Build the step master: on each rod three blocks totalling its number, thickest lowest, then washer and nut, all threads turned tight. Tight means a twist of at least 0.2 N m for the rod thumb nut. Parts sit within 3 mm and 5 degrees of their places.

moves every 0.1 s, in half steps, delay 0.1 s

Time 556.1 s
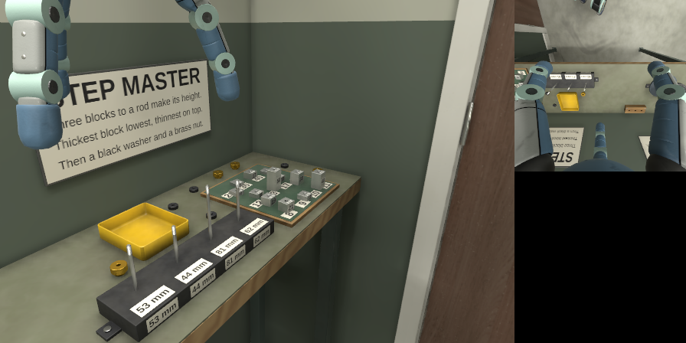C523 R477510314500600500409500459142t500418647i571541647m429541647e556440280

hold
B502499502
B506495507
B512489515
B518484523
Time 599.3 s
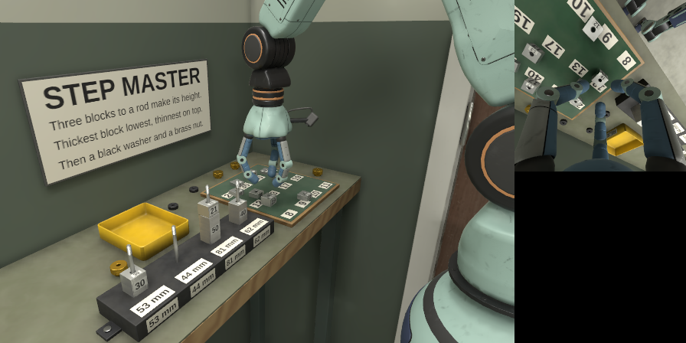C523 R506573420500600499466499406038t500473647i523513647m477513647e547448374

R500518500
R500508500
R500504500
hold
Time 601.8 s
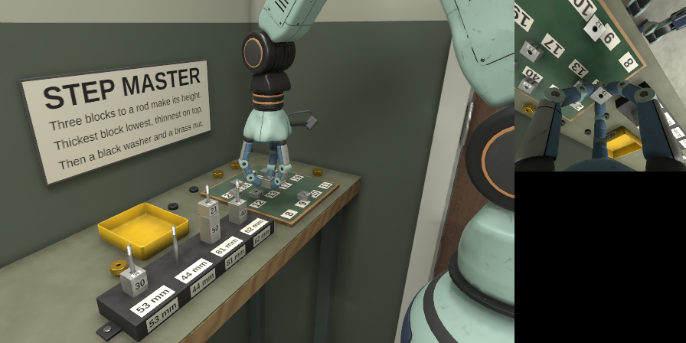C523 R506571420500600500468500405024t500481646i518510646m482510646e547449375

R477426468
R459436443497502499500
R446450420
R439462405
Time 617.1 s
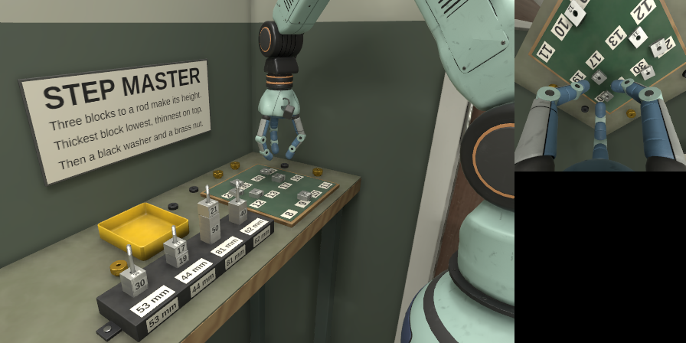C523 R513571452500600499406500535037t500473647i523514647m477514647e547456390

R500536500
R500518500
R499508498
R499504498
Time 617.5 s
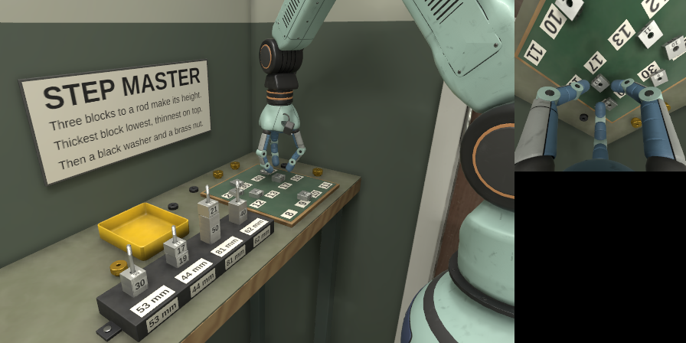C523 R514578452500600499406500535037t500473647i523514647m477514647e545459394

R500502500
hold
hold
hold
R500512500
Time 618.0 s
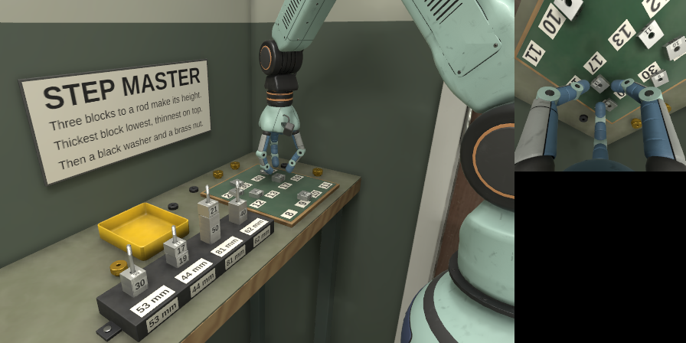C523 R513578452500600499406500535037t500473647i523514647m477514647e545459394

R502522499499500498500
R502524499
R500520500t500506500i496497500m505497500
R499514498
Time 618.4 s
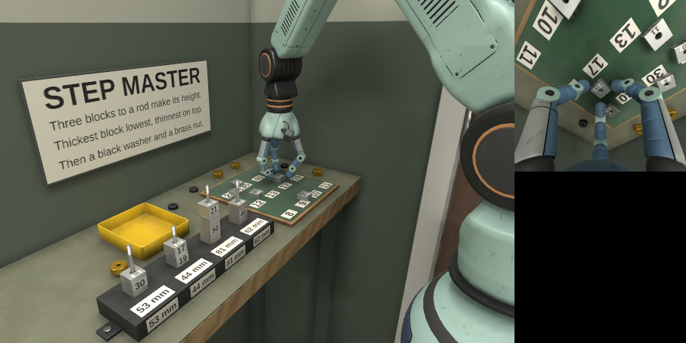C523 R514582452501600499406501535037t500474647i523514647m477514647e544461396

R499508498t500506500i495497500m505497500
Rt500506500i495497500m505497500
Rt500501500i495497500m501499500
Rt500504498i496498498m505497498
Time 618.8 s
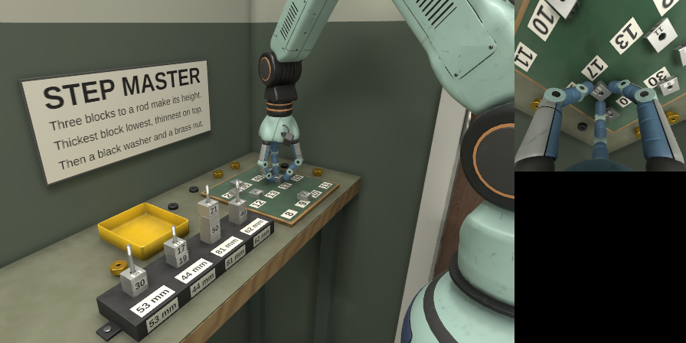C523 R514584452501600499406501535026t500480648i519511647m482511648e543462396

Rt500507496i491495495m510494495
hold
R501494502i492496496
R500484500
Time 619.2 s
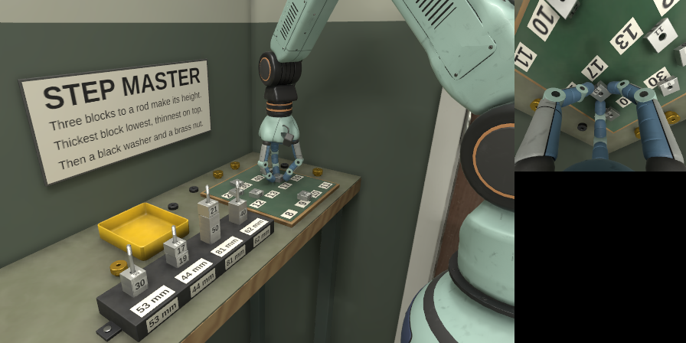C523 R514584452501600499406501535024t500481646i518510646m482510647e543462396

R498470494
R494460485
R485456465
R476454443
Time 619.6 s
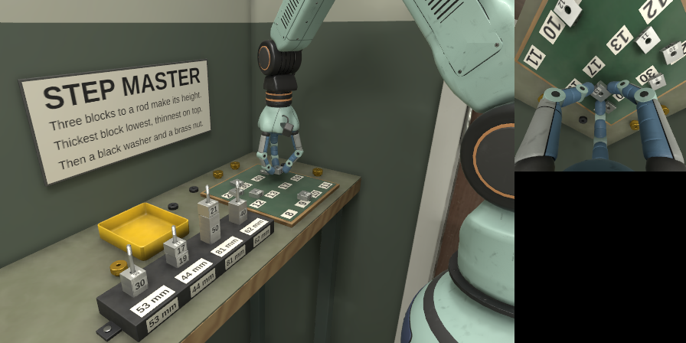C523 R513577449501600499406501535024t500481646i518510646m482510647e544459393

R469454422t500507497i490495495m511494494
R463456407t500508497i489494495m512493494
R461458401t500509496
R459456398m512493494
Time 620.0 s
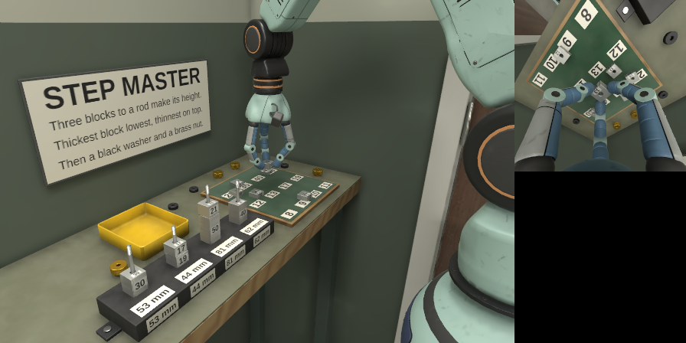C523 R506567431501600500406501535024t500481646i518510646m483510647e546451380

R459456396i488495494
R459456396
R461460401
R464468411
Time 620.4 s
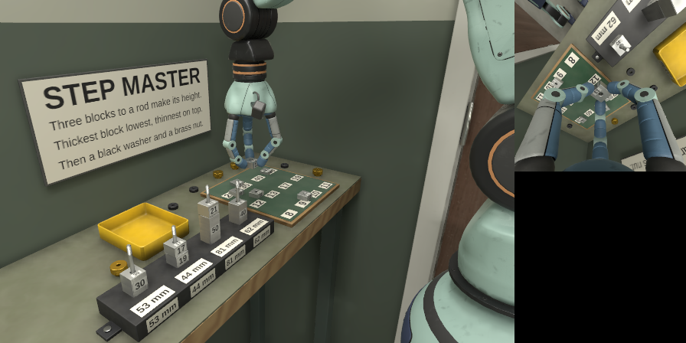C523 R497558409501600500406501535024t500481646i518510646m482510647e551445367

R473486433
R483504455
R490510478
R495510493
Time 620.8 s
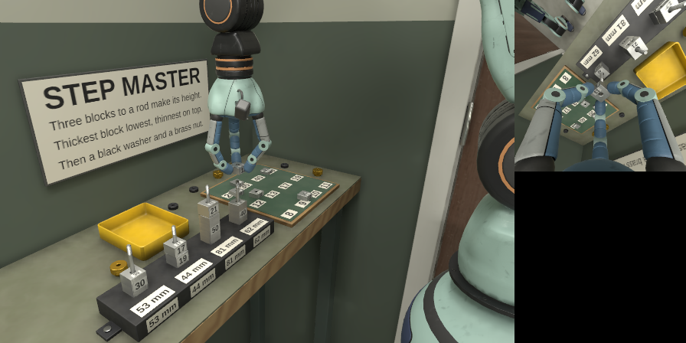C523 R492556396501600500406501535024t500481646i518510646m482510647e553443361

R499506498
hold
R500500500
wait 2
R500504500500502500500
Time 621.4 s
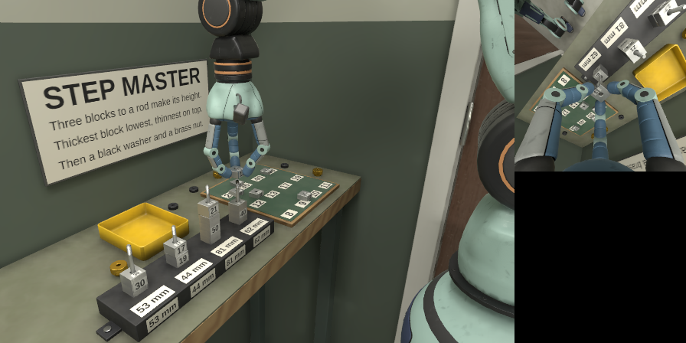C523 R492557396501600499406501535024t500481646i518510646m482510647e552443361

R502510499501504502500
R502512499501504502500
R500514500
R500518500
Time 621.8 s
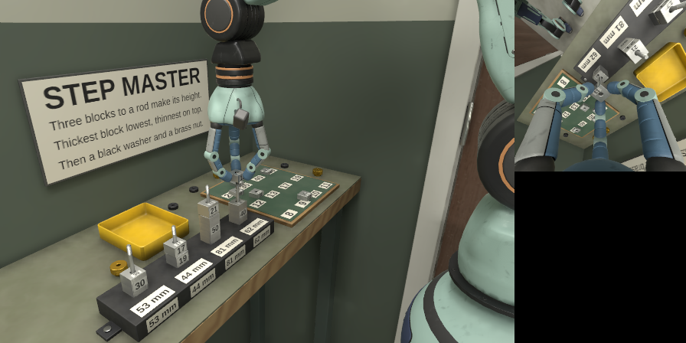C523 R492559396500600500407500537024t500481646i518510646m482510647e552443361

R500524500
R500534500i488496495m513494494
R500542500
R500536500
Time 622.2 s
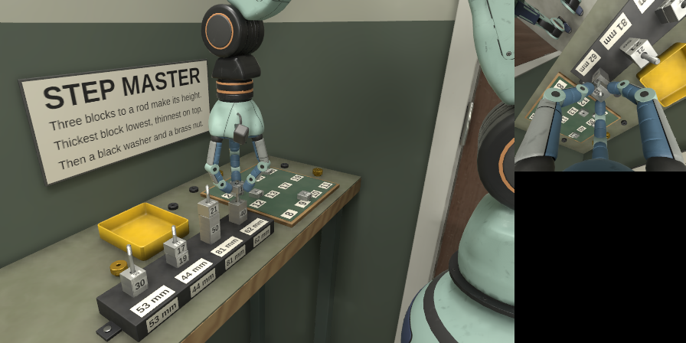C523 R492565396500600500407500537024t500481646i518510646m482510647e549444363

R500522500t500506498i491496497m510495496
R500512500t500502499i497499499m503498499
Rt500499500i501500500m499500500
R500502500t500497500i502502500m497502500
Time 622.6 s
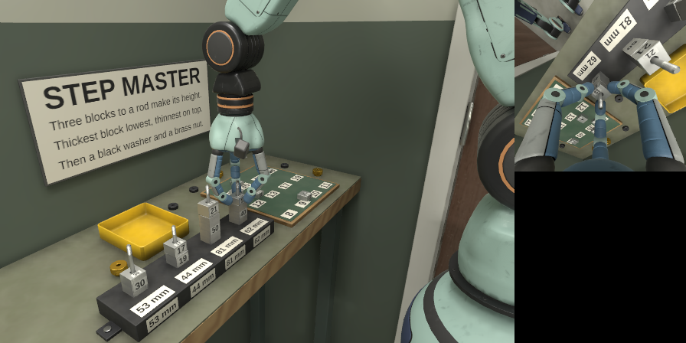C523 R492570396500600500407500537025t500481646i519510646m482511647e546446365

Rt500495500i504503500m496503500
Rt500492500i506504500m494504500
Rt500494500i504502500m496502500
hold
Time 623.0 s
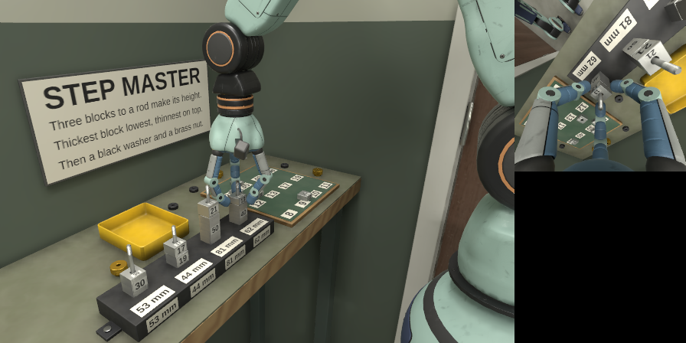C523 R492570396500600500407500537037t500474646i523513646m477514647e545446365

R500498500
R500484500
R500466500
R500438500
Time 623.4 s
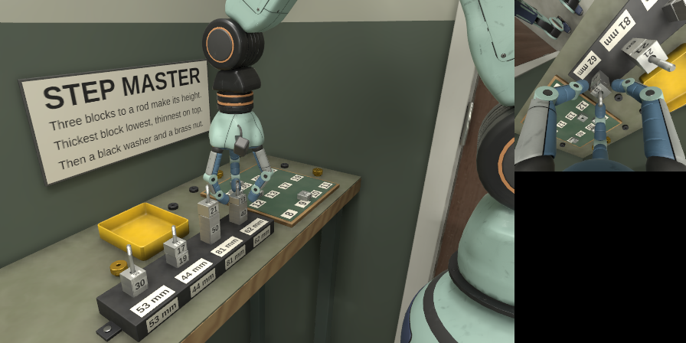C523 R492568396500600500407500537040t500472646i524514646m476514647e546446365

R500420500
R505424502
R511444511i499500500m501499500
R530476529t500504499i495497498m506497498
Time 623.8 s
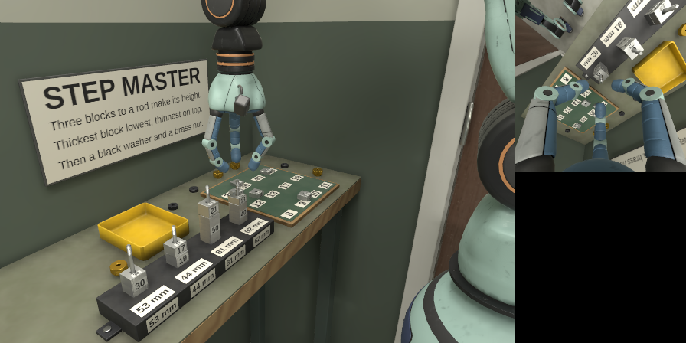C523 R493552396500600500407500537040t500472646i524514646m476514647e555442360

R552502547499498498500t500500501i499500500m501499500
R571524565t500500501m499500500
R582540576500496500500
R585552577
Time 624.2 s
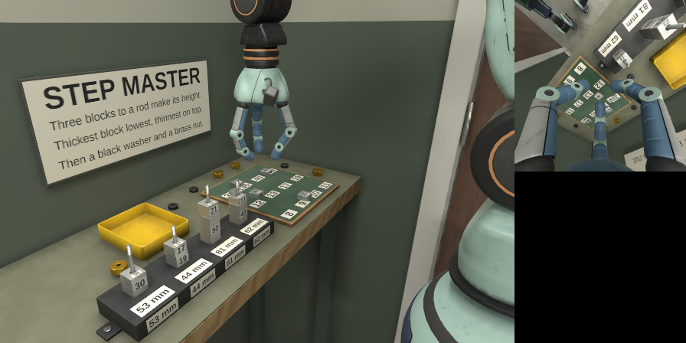C523 R505554408500600499407500536037t500473647i523513646m477513646e558441360

R586560575501496497500
R574566566
R563574555502498499500
R545570539502498499500
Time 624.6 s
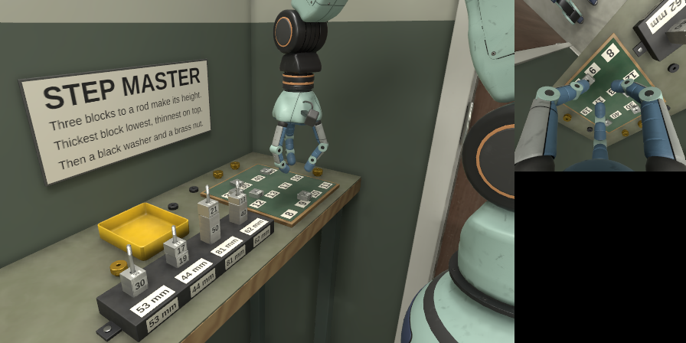C523 R522567423500600499406500534038t500473647i523513646m477513647e556444369

R523556521
R507536508
R503520501
R499510498
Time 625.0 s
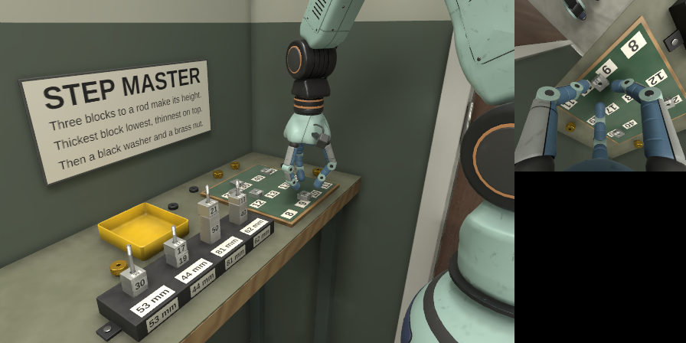C523 R527578427500600499406501533038t500473647i523513646m477513647e552448378

R499504498
R500502500
hold
hold
R500510500
